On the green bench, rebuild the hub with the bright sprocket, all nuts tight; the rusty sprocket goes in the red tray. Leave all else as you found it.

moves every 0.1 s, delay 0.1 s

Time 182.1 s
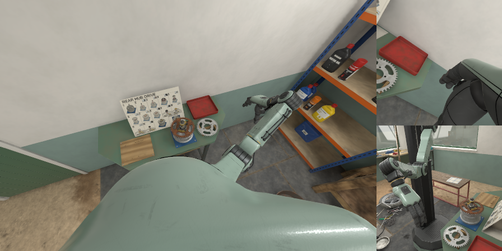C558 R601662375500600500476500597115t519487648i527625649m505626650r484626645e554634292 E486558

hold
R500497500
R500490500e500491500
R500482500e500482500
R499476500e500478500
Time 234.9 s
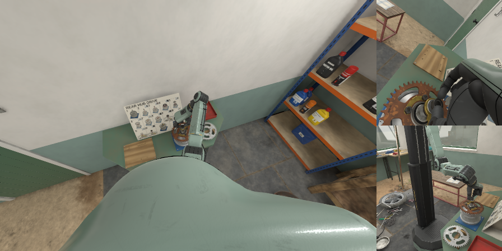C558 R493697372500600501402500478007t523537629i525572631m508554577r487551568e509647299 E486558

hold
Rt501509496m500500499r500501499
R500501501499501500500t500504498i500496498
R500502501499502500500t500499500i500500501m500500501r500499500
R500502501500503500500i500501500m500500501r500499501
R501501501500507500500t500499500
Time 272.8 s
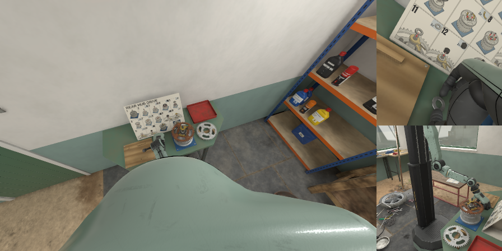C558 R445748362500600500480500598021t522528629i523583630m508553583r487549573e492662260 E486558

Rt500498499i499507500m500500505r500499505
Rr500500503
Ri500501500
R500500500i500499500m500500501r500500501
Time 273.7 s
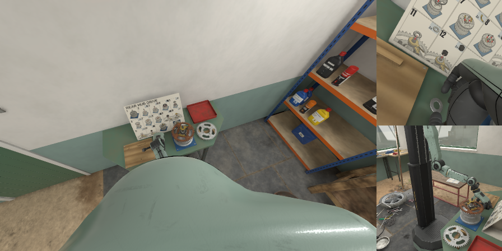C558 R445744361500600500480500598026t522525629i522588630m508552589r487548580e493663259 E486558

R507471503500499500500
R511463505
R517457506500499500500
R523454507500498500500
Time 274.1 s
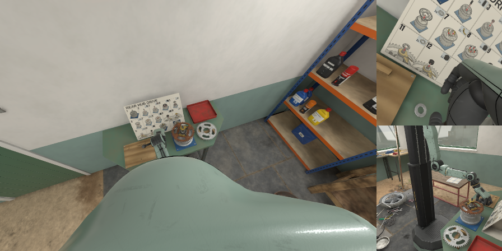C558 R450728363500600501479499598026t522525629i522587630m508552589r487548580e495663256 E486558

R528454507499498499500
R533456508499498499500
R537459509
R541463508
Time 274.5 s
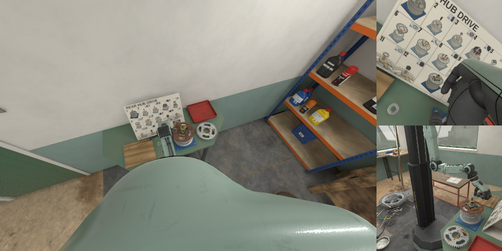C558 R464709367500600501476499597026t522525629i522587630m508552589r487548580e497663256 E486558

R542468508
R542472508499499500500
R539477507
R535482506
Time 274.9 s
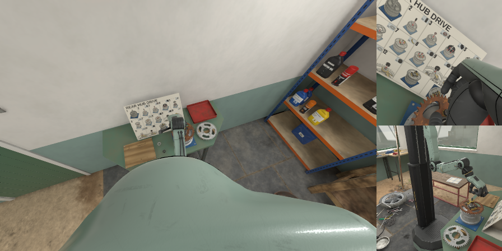C558 R482696370500600500475500597026t522525629i522587630m508552589r487548580e500663259 E486558

R530489505500500499500
R525493504
R517499503
R511504502
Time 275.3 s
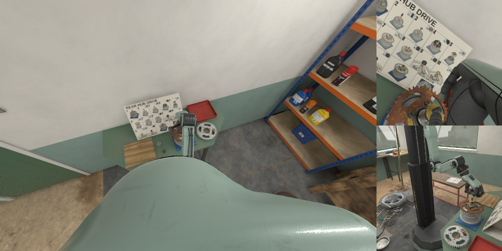C558 R493693371500600500475500597026t522525629i522587630m508552589r487548580e501662262 E486558

R505506501
R501506500
R500504500
R500502500
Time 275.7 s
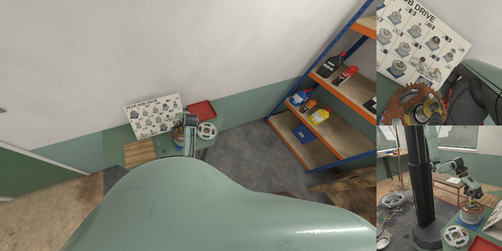C558 R494695372500600500475500597026t522525629i522587630m508552589r487548580e502662261 E486558

hold
hold
R500504500500499500500
R500509499
R500512499
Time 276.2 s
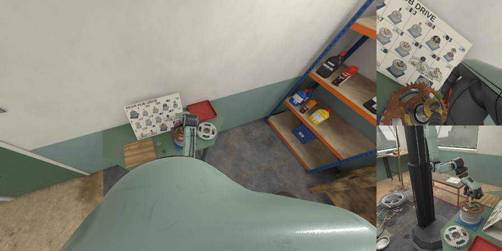C558 R494696372500600500474500597026t522525629i522587630m508552589r487548580e502663261 E486558

R500511500
R500509500
R500506500
R500503500
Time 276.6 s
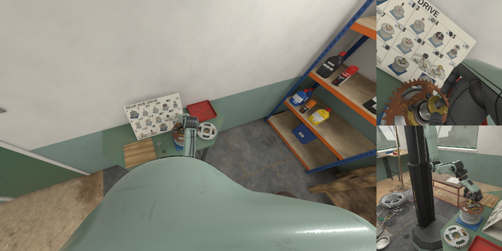C558 R494701372500600500474500597026t522525629i522587630m508552589r487548580e502663260 E486558

R500501500
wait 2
Rt500502500i500499500
Rt500505500i501495500
hold
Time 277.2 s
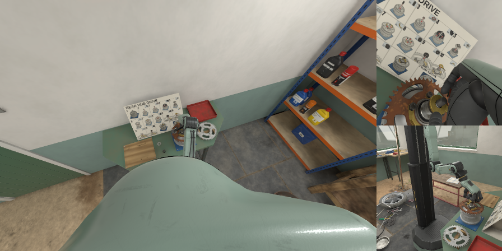C558 R494701372500600500474500597024t522526629i522586630m508552589r487548580e502663260 E486558

Rt500504500i501496500
Ri500496500
Rt500502500i500496501
Rt500498500i499500500
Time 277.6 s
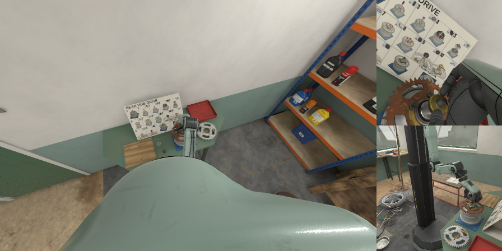C558 R494701372500600500474500597017t522530629i523581630m508552589r487548580e502663260 E486558

Rt500501499i500498499m500500499r500500499
Rt500504498i501496497m500500496r500500496
Rt500508498i501492498
Rm500500496r500500496
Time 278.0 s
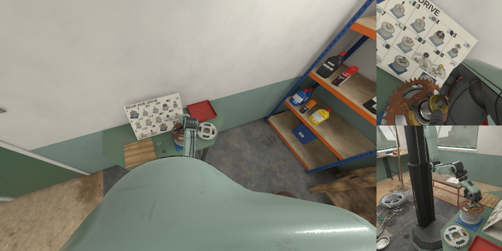C558 R494701372500600500474500597017t522530628i523581630m508552587r487548577e502663260 E486558

R500498500i501492497m500500496r500500497
R500495500m500500496r500500497
R500493500t501507497m500500496r500501497
R500493500m500500496r500501497
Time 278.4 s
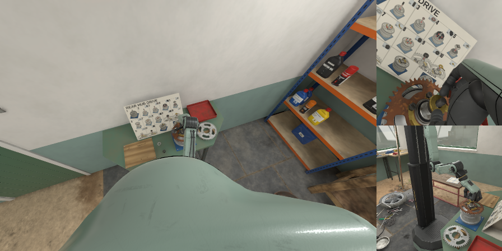C558 R494700372500600500474500597017t522530629i523580631m508552582r487548573e502663260 E486558

R500492500
R500491500m500500497r500501497
R500490500
R499488500m500501498r500501498
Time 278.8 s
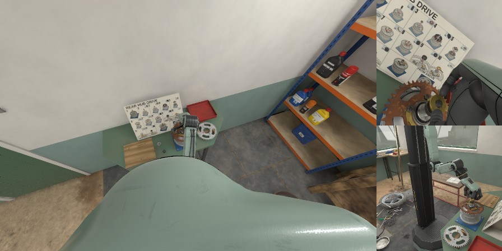C558 R494696371500600500474500597017t522531629i523580631m508552578r487550569e502663261 E486558

R497486502
R494486504m500501499r500502499
R486488507
R478491510
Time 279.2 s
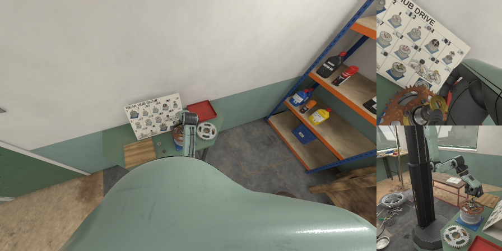C558 R492691373500600500474500597017t522531629i523580631m508554576r487552568e501662264 E486558

R470498511
R463505509
R458513506500501500500
R455519502
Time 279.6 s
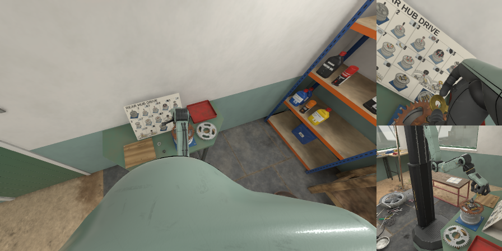C558 R478691377501600500475500597018t522531629i523580631m508554576r487552567e497661268 E486558

R456526498500502501500
R458531496
R462535495501502500500
R468538494501502500500
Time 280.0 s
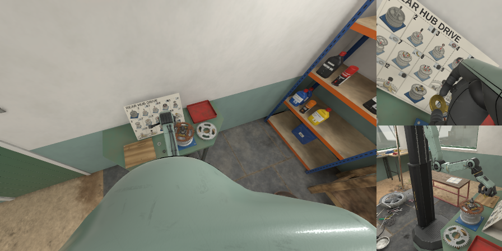C558 R459703377501600499477501597018t522531629i523580631m508554576r487552567e493661267 E486558

R477541493501502500500
R485542493501503501500
R494544491500504501500
R501544490500504501500
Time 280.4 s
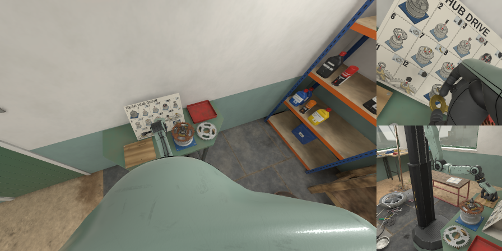C558 R449721374501600500481500598018t522531629i523580631m508554576r487552567e492661265 E486558

R505541491501503501500
R506536492501503500500
R507530494
R505524495500501501500
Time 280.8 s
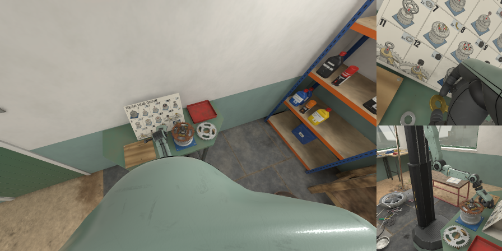C558 R451738370501600500486500599018t522531629i523580631m508554576r487552567e492662264 E486558

R503518497500501501500
R502513499
R501509500
R500507500
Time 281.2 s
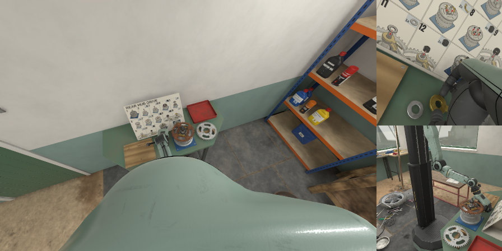C558 R452746369500600500487500599018t522531629i523580631m508554576r487552567e492662264 E486558

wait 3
Rt501503499i501496499
Rt500499500i500499500
Ri500501500
hold
Rt500499500i500502500
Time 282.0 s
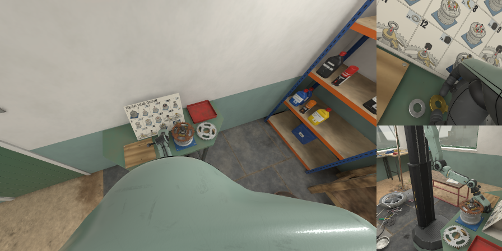C558 R452747369500600500487500599019t522530629i523581631m508554576r487552567e492661265 E486558

Ri500503500m500499506r500498505
Rm500498509r500496508
Rm500498509r500497508
R500499500m500500507r500499506
Rm500501505r500500504
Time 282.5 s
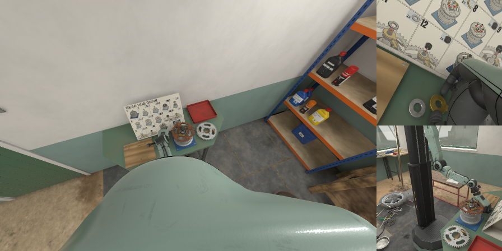C558 R452747369500600500487500599020t522529629i523584631m508551585r487548576e492661265 E486558

R500497500r500500503
R500494500
R500490500
R500485500
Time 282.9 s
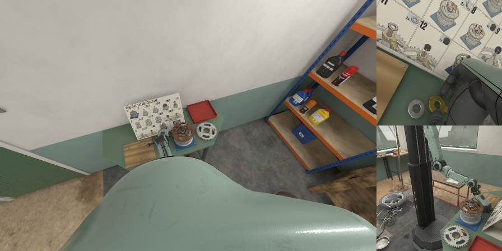C558 R452745369500600500487500599020t522529629i523584631m508552589r487548579e492662264 E486558

R499478500
R499469501501499499500
R500461502
R504457501501498499500
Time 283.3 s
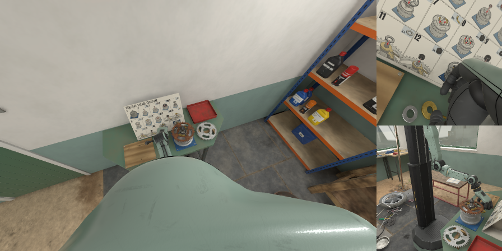C558 R452733370500600501486499599020t522529629i523584631m508552589r487548579e493662261 E486558

R511456501
R518458501500499500500
R527460502501499500500
R535463501501499501500
